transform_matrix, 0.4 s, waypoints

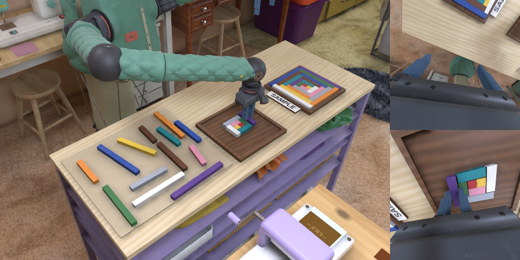R 825 -74 42, -1 0 -100, -19 -98 0, 19. L 629 303 291, 0 0 -100, 0 -100 0, 110. Camera 1384 -1063 983, -47 57 -67, 77 64 0
right matrix: 0.982 -0.189 -0.005 0.825 -0.189 -0.982 0.000 -0.074 -0.005 0.001 -1.000 0.042; gripper: 0.019
left matrix: 1.000 0.001 0.001 0.629 0.001 -1.000 -0.002 0.303 0.001 0.002 -1.000 0.291; gripper: 0.110

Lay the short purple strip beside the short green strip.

right matrix: 0.982 -0.189 -0.006 0.824 -0.189 -0.982 -0.001 -0.076 -0.006 0.002 -1.000 0.038; gripper: 0.030
left matrix: 1.000 0.001 0.000 0.629 0.001 -1.000 -0.002 0.303 0.000 0.002 -1.000 0.291
